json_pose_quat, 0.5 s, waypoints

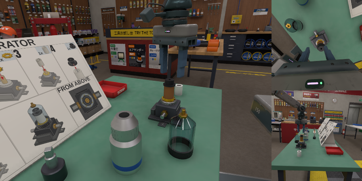R 516 131 964, -1 -1 -100, 78 -62 0, 50. Camera 518 579 1085, 21 -90 -38, -98 -22 -3
{"arm": {"position": [0.516, 0.131, 0.964], "rotation": [0.001, 0.901, 0.434, -0.004], "gripper": 0.050}}

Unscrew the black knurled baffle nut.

{"arm": {"position": [0.521, 0.110, 0.958], "rotation": [0.001, 0.981, 0.196, -0.005]}}
